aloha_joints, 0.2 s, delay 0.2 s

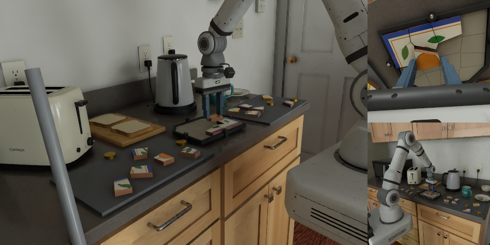R joints -7 25 115 0 40 11, 525 55 58, 0 0 -100, 8 100 0, 44. Torso joints 538. Base. Camera -167 722 351, 75 -59 -32, -63 -78 -4
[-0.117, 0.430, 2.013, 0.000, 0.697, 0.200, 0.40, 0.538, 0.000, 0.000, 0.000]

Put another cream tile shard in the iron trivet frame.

[-0.113, 0.432, 2.015, -0.002, 0.694, 0.201, 0.34, 0.538, 0.000, 0.000, 0.000]
